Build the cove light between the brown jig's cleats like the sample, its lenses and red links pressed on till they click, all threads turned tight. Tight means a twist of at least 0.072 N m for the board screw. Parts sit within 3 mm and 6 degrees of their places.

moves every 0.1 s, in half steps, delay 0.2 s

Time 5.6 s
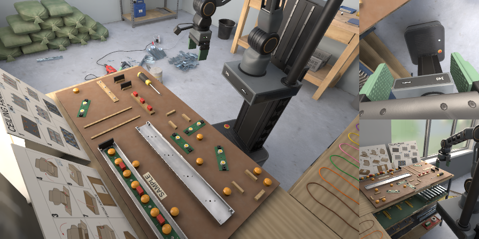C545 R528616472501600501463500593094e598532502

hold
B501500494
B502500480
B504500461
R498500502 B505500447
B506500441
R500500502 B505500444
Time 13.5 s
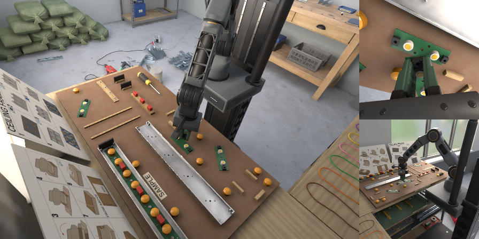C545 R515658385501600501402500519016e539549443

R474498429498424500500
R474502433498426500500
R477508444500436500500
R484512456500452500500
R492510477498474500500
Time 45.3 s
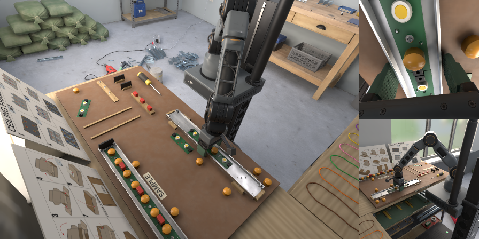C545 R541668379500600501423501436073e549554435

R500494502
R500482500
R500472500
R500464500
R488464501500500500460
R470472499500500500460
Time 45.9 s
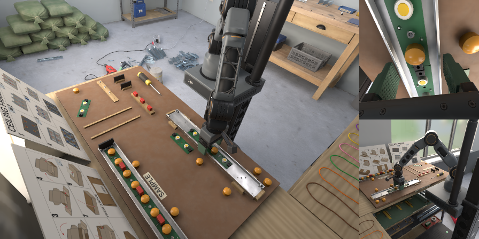C545 R541664380500600501423500436073e549553436

R444484497500500500460
R422494495
R418504495500498500500
R432512496
R458512498500498500461
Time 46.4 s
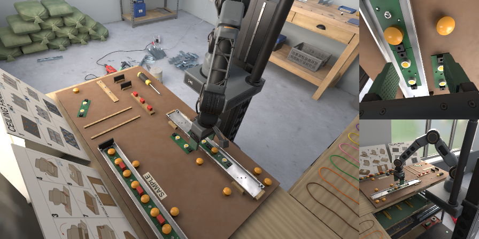C545 R529658379500600501423501436073e545551439

R482506500
hold
hold
hold
hold
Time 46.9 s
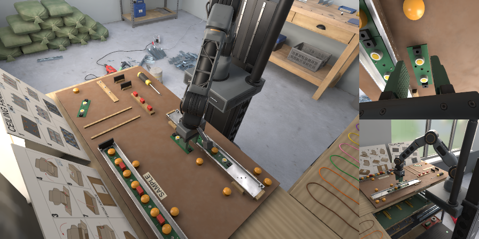C545 R519660379501600501424501435034e539553438

hold
hold
R500522500
R500542500
R500538498
R500522498
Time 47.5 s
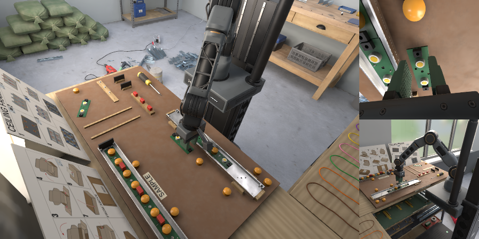C545 R519663379500600501424501435031e539554437

hold
R500502502
R500500502498500500470
R500500500
hold
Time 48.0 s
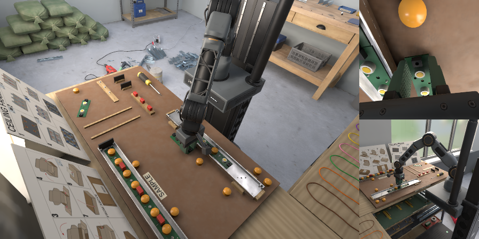C545 R519668379500600501424501435031e538557434

hold
hold
hold
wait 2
R500492500
R504482498
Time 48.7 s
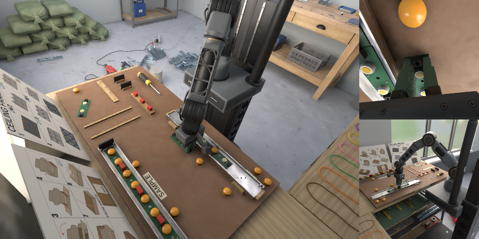C545 R519668379501600500424501435016e538557434

R519470488
R541462471
R566464454502502500500
R586468441
R592476434
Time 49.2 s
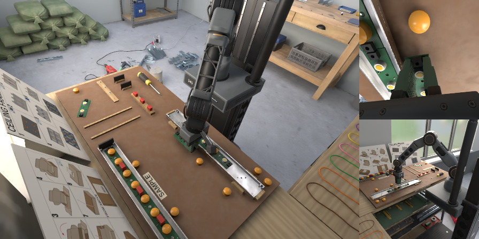C545 R524662376500600500424500435016e541555436

R594482432
R596488432
R596494434498502500500
R596502434
R594508434
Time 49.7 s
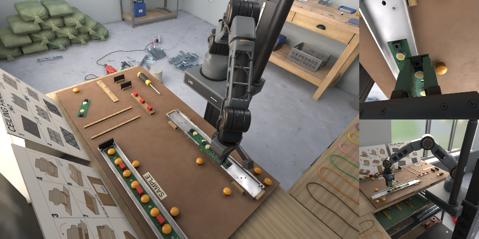C545 R548656358500600501423501436016e553561429

R577516447
R556522461
R528516478
hold
hold
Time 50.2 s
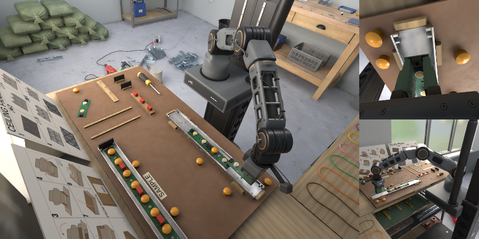C545 R571659342499600501423500436016e564576419

hold
R498516500
R498528500
R498528500
R500518500
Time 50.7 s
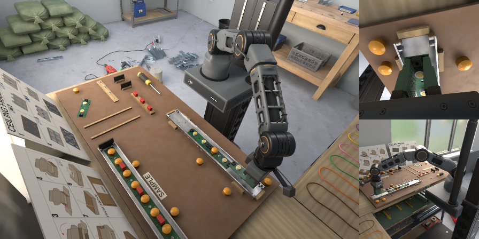C545 R572660341500600500423500436016e564578419

R500512500
R500510500
hold
hold
R500502502500500500510
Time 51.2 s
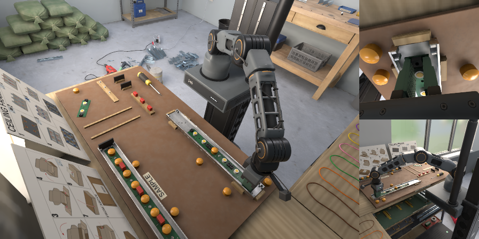C545 R571666341500600500423500436016e565581418

hold
hold
hold
R500498500
R500488500
R496478502500500500504
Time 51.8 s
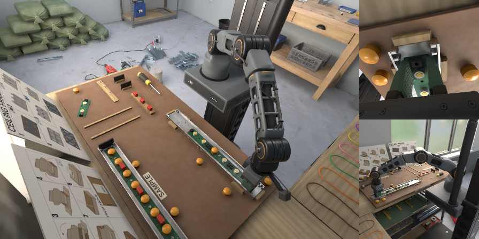C545 R571666341500600500423500436026e565581418

R475474512500502500500
R450476526498506500500
R422478541498508498500
R401482551498510498500
R393486555498512498500
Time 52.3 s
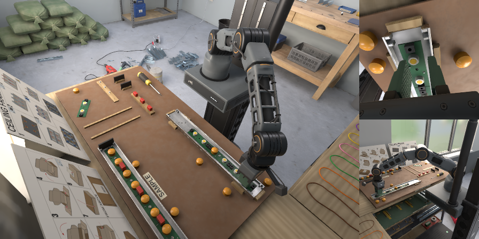C545 R566661344500600500422500438030e562574420

R393488557496512498500
R393488557496510498500
R393490557498510498500
R393492557498512500500
R393492557498512500500
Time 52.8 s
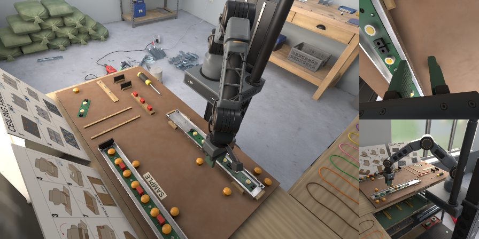C545 R541657358502600497416500445030e548560430

R393494557498512498500
R393496557498512498500
R393494555496510500500
R393496557496510500500
R393498557498512500500
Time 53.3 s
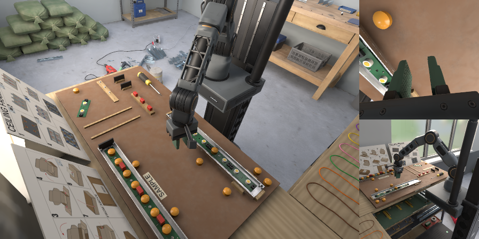C545 R509655375504600494410501456030e534554439

R393498557498512500500
R393498555496512500500
R393498555496512500500
R393500557498510500500
R393500557496510500500
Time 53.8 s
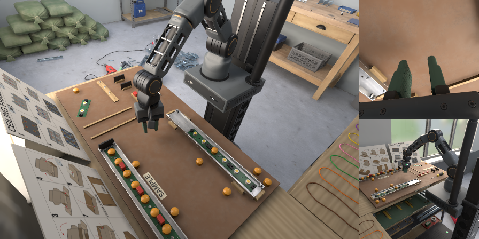C545 R482654389504599490406501465030e521554448

R393500555496512500500
R391502557498512500500
R393504557496512500500
R393504557496512500500
R393504557496512500500
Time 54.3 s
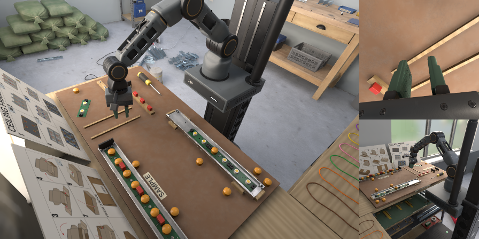C545 R450655407504599486403501476030e507560455

R393508555496510500500
R391510555496510500500
R395512553498512500500
R412516546498510502500
R435516534498508502500
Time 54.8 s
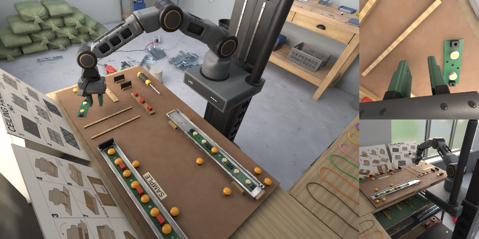C545 R420656422504598481401501486030e491577462

R464510517
hold
hold
hold
R498500500
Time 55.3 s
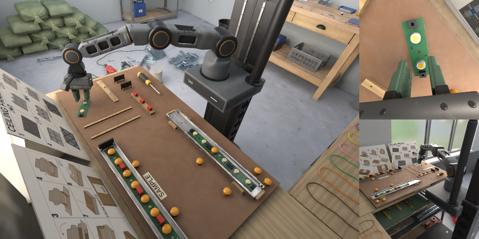C545 R406659430503598480400501492030e484595466

hold
R500512500
R500534500
R500540500
R500530500
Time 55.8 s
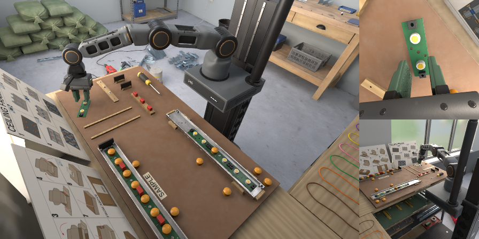C545 R406659430502598480400501492030e484596466

R500514500
hold
hold
R500500500498500500470
hold
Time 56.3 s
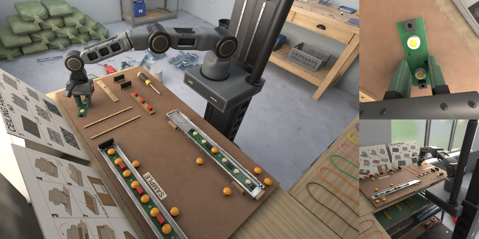C545 R406667430502598480400501492030e483599466

hold
hold
hold
hold
hold
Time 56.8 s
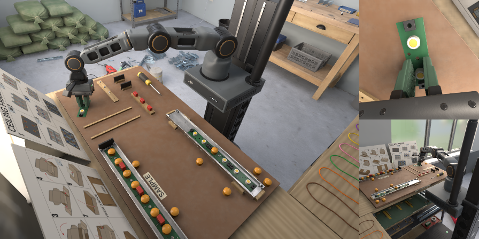C545 R406667430502598479400501492016e483599466

hold
R500490500
R504480498500498500500
R524470496500494500500
R551464492500492500500
R581466489500488500500
R602474485502484500500
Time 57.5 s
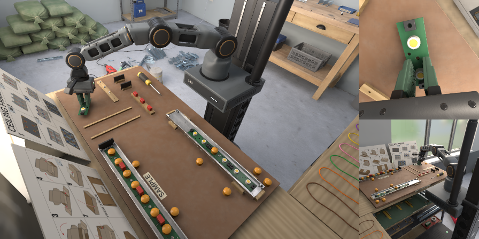C545 R409662429503598479401501489016e484593466

R614482484502482498500
R620486485500480498500
R622488485500480498500
R624488483500480498500
R622492483500480498500
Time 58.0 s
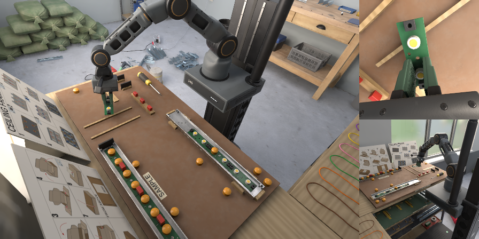C545 R438656425505598480404500474016e499563464

R622494483500480498500
R622496483500480498500
R624496483500480498500
R624500483500480498500
R622502483500480498500
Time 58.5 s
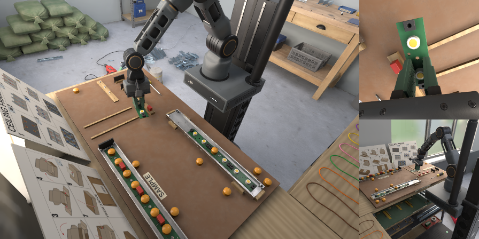C545 R472654420509598481410500456016e516547464

R622506483500480498500
R622510483500480498500
R604516485500482498500
R579522489500486498500
R545516492
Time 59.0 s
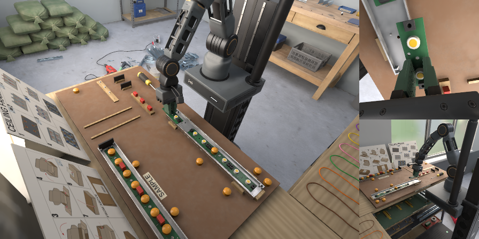C545 R505655416513598484420500440016e532540463

R516506497500498500500
hold
hold
R498516498
R496532498
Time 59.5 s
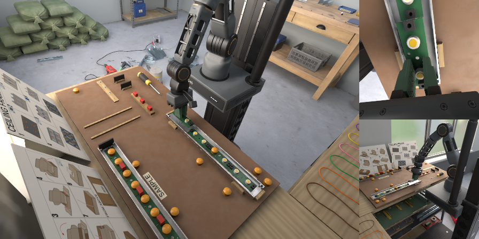C545 R513658414513598484423500437016e535540461

R496530498
R500518500
R500512502
R500512500500500498500
hold
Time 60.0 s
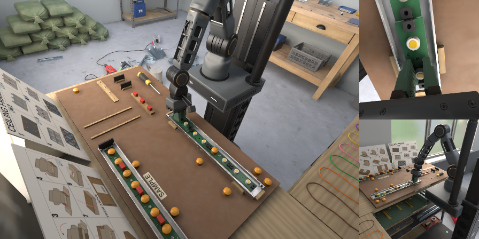C545 R512664414513598484423500437016e532542457

hold
hold
R498502500500500500510
R498502500500500500509
hold
hold
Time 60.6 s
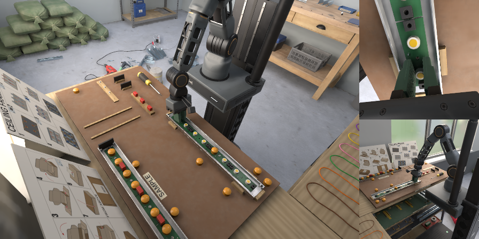C545 R513665414514598484423501437016e531543456

hold
hold
R500494500
R500484500
R488474505500508500493
R463468515502520502500
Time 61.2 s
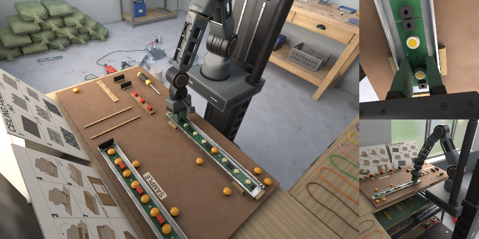C545 R512665414514598484423501437025e532543457

R433470528504534502500
R408474540506546503500
R393480549508554503500
R387484550508558503500
R387490550508558503500
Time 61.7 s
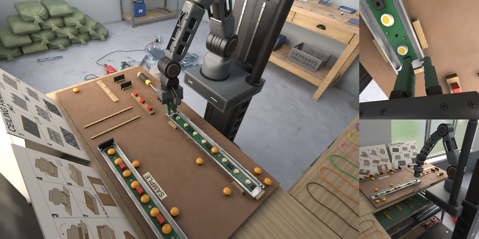C545 R499657420509598484410501457018e531540464

R387494550510558503500
R387496550510560501500
R387498552508560499500
R387502552508558499500
R387504552508558499500
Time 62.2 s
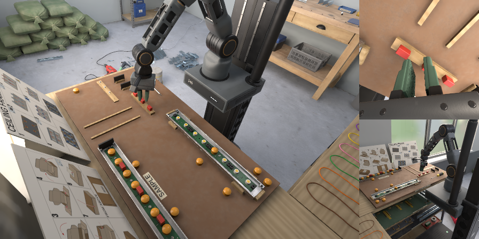C545 R472654432501599489400501505018e520543468

R387508550508560497500
R389514550508558497500
R402520545506552497500
R423524535504542496500
R450520524504528498500
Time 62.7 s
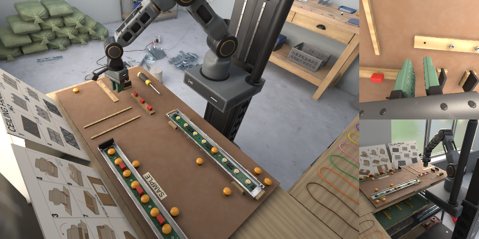C545 R438655448500600498421501562018e503555471

R479512510
hold
hold
hold
hold
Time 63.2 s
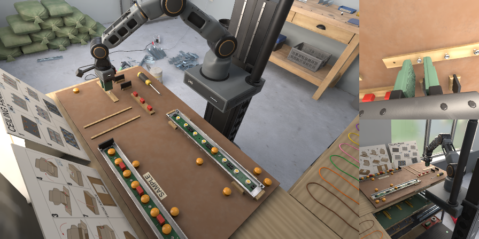C545 R427659454501600500437500577018e495564473

hold
R500500498
hold
R500500498
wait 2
R500520500
R500538500
R500534500
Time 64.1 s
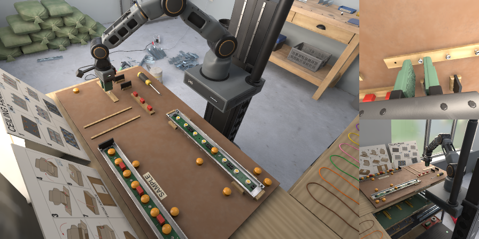C545 R427659453501600500436500577018e495564472

R500520502
R500508502
hold
hold
R500500500500500500482
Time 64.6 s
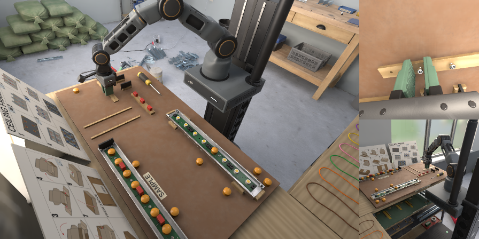C545 R427666454501600500436500577018e493567472

hold
hold
hold
hold
hold
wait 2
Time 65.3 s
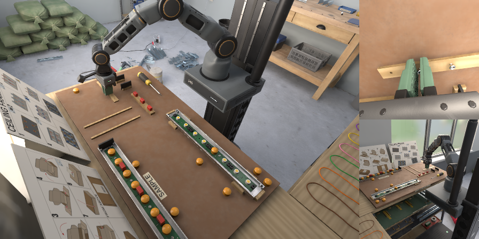C545 R427666454501600500436500577008e493567472

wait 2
R500490500
R504480496
R522472484
R543466468
R569470448
R588480434
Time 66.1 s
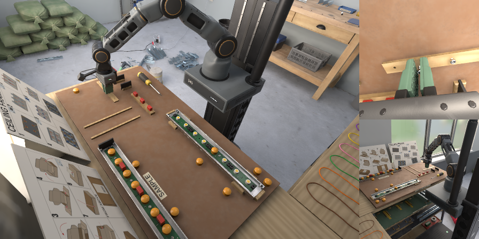C545 R429663452501600500436500577008e495564472

R595488426
R597492426
R597492426
R599492426
R599494426
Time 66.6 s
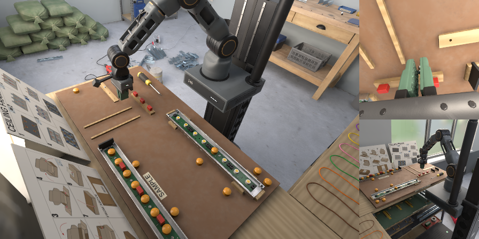C545 R449657437500600501436500577008e509553464

R597494426
R597494426
R597494426
R597494424
R599496424
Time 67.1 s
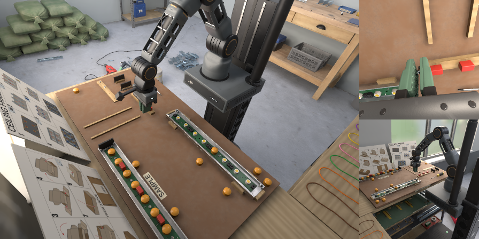C545 R475655416500600501436499577008e522547457

R597498426
R597498426
R597498424
R599498422
R597500424
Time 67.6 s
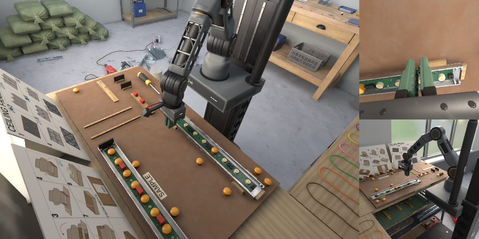C545 R504654394500600501436499577008e534547448

R597500424
R597502424
R597504424
R597506424
R597506424
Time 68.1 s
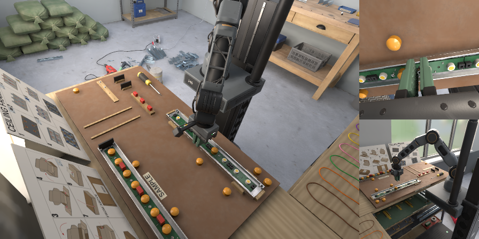C545 R531654373500600501436499577008e546552438

R597508426
R595512428
R580516439
R560518455
R530512475
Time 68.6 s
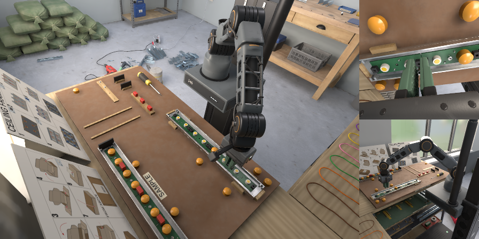C545 R557656353500600501436499577008e557564426

hold
hold
hold
R500500500
hold
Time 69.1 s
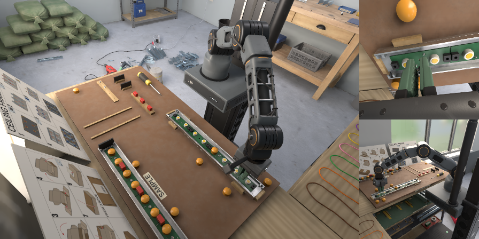C545 R565659346500600501436499577008e561571422

hold
hold
R500500502
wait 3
R500514500
R500528500
R500528500
R500518500
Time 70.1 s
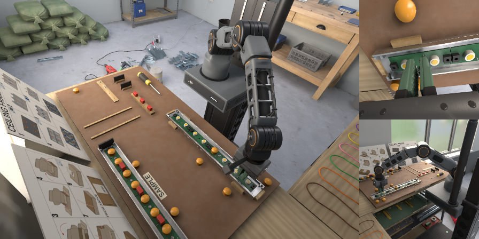C545 R565661347500600501436499577008e561571422

R500510500
R500508500
R500506500
hold
hold
